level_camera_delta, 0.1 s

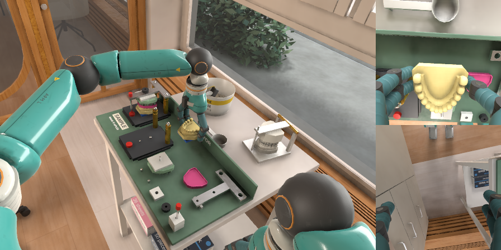R 146 472 161, 0 100 0, -41 0 91, 126, tips 0 -75 146, 12 74 147, -12 74 147. L 55 573 656, 1 100 0, 54 0 -84, 69, tips 0 45 146, 12 -42 147, -12 -40 146. Camera 1553, 5 65 76, 100 -7 0

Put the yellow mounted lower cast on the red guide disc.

R500500500 L463466511500500500485t500486499i500512499m500511499
